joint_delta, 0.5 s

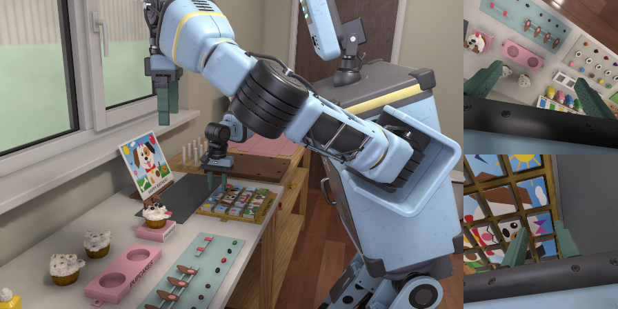R joints 82 66 -74 113 75 -85 152, 426 -346 49, 0 -1 -100, 96 -27 0, 40. L joints 138 32 -82 78 109 -116 52, 504 202 437, 0 0 -100, 0 100 0, 110. Torso joints 453. Base. Camera 365 1017 605, 1 -95 -30, -100 -1 2

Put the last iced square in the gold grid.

R591415519497552399419550
